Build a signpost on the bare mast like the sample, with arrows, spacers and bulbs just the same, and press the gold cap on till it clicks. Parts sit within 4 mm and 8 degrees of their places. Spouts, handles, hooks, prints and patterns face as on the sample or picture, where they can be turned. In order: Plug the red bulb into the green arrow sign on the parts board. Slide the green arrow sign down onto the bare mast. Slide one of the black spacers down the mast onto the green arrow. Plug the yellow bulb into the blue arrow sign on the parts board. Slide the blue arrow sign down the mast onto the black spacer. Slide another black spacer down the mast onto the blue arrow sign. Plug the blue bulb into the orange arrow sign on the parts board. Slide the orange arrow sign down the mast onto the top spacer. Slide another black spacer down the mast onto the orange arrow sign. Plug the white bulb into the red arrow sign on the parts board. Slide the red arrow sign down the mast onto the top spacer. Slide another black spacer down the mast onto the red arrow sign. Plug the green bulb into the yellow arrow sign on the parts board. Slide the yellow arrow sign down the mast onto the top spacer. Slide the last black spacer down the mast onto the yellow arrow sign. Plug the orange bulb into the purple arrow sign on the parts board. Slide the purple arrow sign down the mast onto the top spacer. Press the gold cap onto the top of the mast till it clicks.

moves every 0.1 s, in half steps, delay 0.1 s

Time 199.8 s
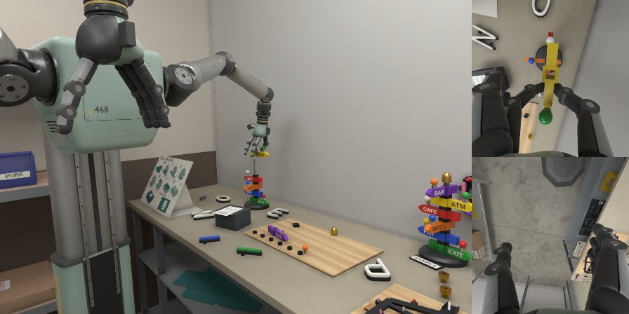C508 R452504369499600500563500577126t500425645i523574647m500574647r477574647e379422353 L526552646489599512575500566008t500512644i523422645m500486646r477423645e484448585

L492518498
L498518498
L496518500
L494514500
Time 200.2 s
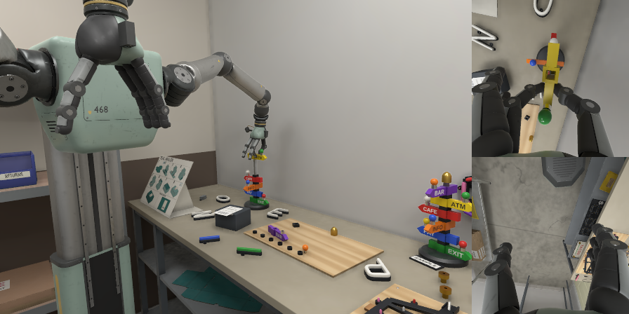C508 R452504369499600500563500577126t500425645i523574647m500574647r477574647e380422353 L525555646490599512575500566008t500512644i523422645m500487646r477423645e483449586

hold
L492498498500500500500
hold
L492500498t500473484i500501500m500545466
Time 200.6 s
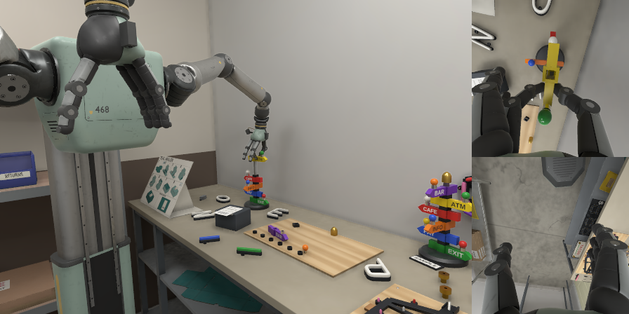C508 R452504369499600500563501577126t500425645i523574647m500574647r477574647e379422353 L525557646490599512576500565008t500512644i523422645m500487646r477423645e483450587

L492514498t500478489i500502500m500539475r500501500
L494528498500498502500t500484493m500532482
L492548498t500486494m500527485
L492560498t500487495i500499500m500524488r500499500
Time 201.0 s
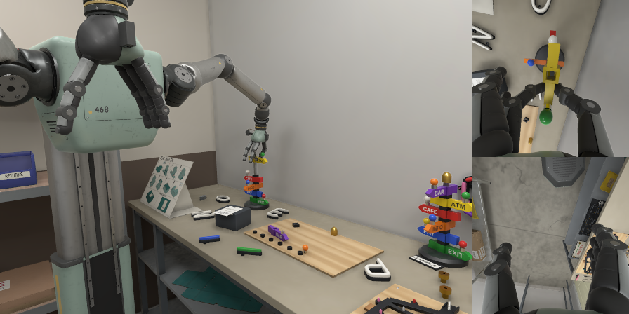C508 R452504369499600500563500577126t500425645i523574647m500574647r477574647e379422353 L526560646490599512576500566008t500513644i523424645m500487646r477424646e484452587

L494560500t500488495m500520490
L494550500500498500500t500488496m500518491
L492536498t500489496m500517492
L492520498t500490496m500516492
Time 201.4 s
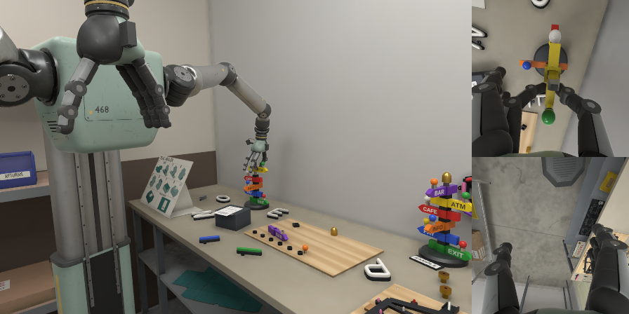C508 R452504369499600500563501578126t500425645i523574647m500574647r477574647e379422353 L525573646489599512575500566009t500515645i523423645m500488646r477423645e487460588

L494510500t500490496m500515493
hold
Lt500490497m500514494
hold
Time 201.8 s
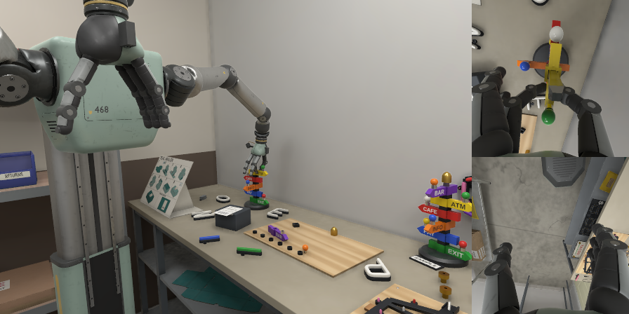C508 R452504369499600500563500577126t500425645i523574647m500574647r477574647e379422353 L525576646489599512575500566010t500515645i523423645m500488646r477423645e487462588

Lt500493498m500510496
L492498498t500498499m500504499
Lt500500499m500499500
L492498498t500501500
hold
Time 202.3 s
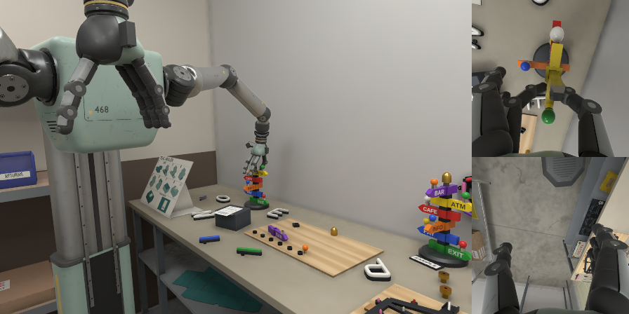C508 R452504369499600500563501577126t500425645i523574647m500574647r477574647e379422353 L525576646490599512575500566012t500517646i523423645m500487646r477423645e487461588

Lt500501500m500499500
Lt500502500m500497500
Lt500506499i500492496m500493500r500492496
Lt500510498i500484491m500490500r500486492
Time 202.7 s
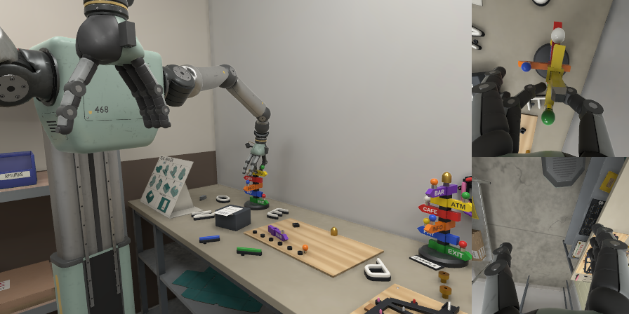C508 R452504369499600500563501577126t500425645i523574647m500574647r477574647e379422353 L524576646489599512575500566017t500520646i523422645m500485646r477422645e487461588

L500484498t500510499i500483490m500490501r500481488
L504466496t500506500i500484490r500485490
L508446488t500502500i500490492m500496500r500489492
L513432480i500493494r500493495
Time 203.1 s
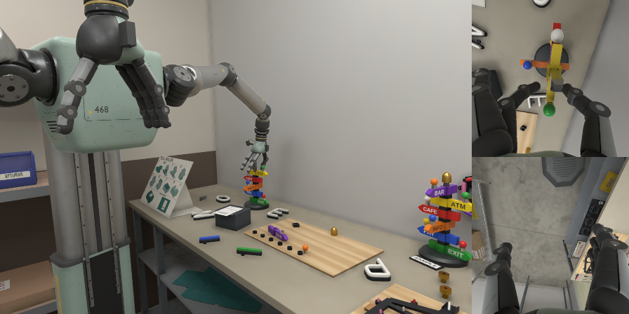C508 R452504369499600500563501577126t500425645i523574647m500574647r477574647e380422353 L525571645489599512575500566035t500528645i523403634m500475647r477403634e487459588

L515434476r500496496e488468496
L515448472500498500500i500497498e490476496
L517468462498492500500r500499499e502480492
L519486449498486500500e504488494
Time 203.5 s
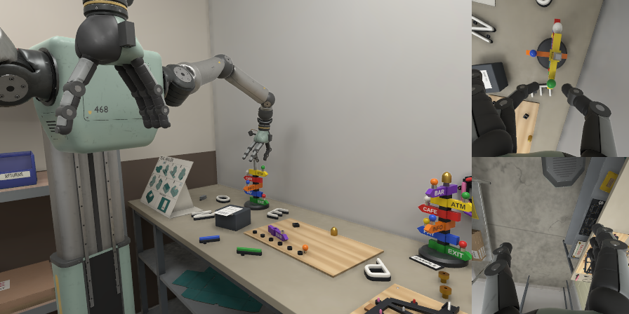C508 R452504369499600500563501577126t500425645i523574647m500574647r477574647e380422353 L529558639489599512574500567037t500528645i523397629m500474646r477399630e484451587

L526498429500478500500
L534502411500472498500
L537502399498466498500
L539500391498460500500
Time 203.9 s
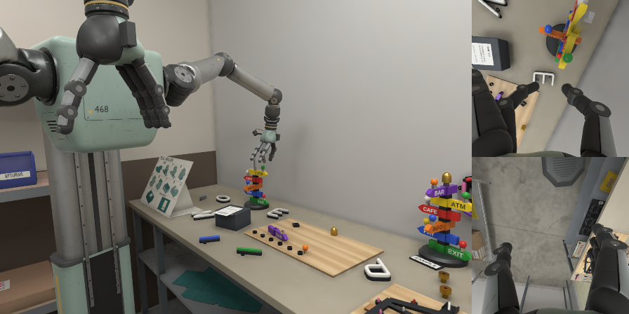C508 R452504369499600500563501577126t500425645i523574647m500574647r477574647e380422353 L536558622488599510561499579037t500528645i523397629m500474646r477398629e484449586

L539508387500458500500
L539520391500458500500
L535538399498460500500
L531556407498462498500
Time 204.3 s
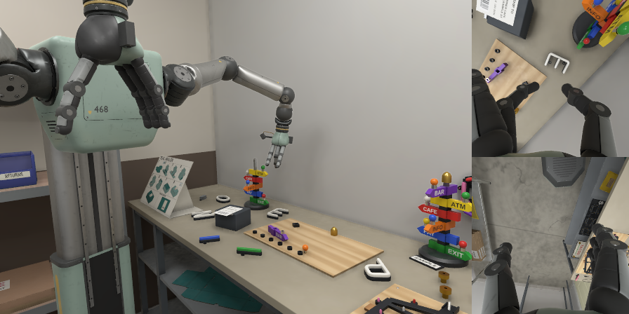C508 R452504369499600500563500577126t500425645i523574647m500574647r477574647e380422353 L545562598486599505533500594037t500528645i523398629m500474646r477398629e489454585

L528574415500466498500
L524586425500470498500
L518594435500474498500
L514598442500476500500
